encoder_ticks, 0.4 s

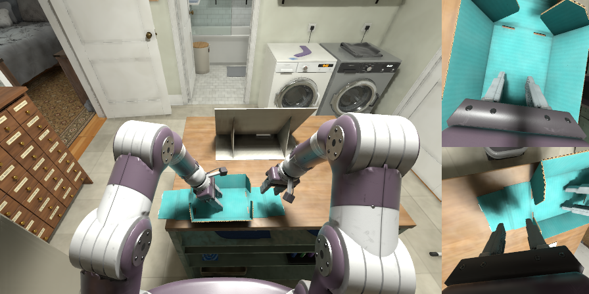R joints 9 19 15 113 32 30 -36, 434 -187 945, 15 24 -96, -3 97 24, 44. L joints -13 35 16 104 57 31 53, 435 4 879, 1 -45 -89, -100 -2 0, 44. Torso joints 682. Base. Camera 21 -2 1562, 72 -1 -69, -1 -100 0
2145,2262,2224,3331,2407,2391,1637,44,1903,2448,2224,3231,2695,2403,2649,44,682,0,0,2048

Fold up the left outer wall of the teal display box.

2159,2344,2251,3313,2281,2247,1706,44,1900,2458,2235,3226,2712,2389,2630,44,681,0,0,2048
